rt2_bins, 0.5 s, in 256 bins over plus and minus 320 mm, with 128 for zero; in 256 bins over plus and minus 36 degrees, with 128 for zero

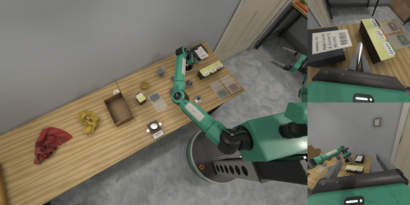R 488 -208 407, 81 56 -17, 58 -82 3, 110. L 750 139 78, -12 -73 -68, -99 16 1, 13. Base. Camera 59 663 1221, 34 -7 -94, -22 -98 0

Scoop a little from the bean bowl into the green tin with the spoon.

0 128 128 128 128 128 128 0 127 123 126 201 115 126 255 128 128 128
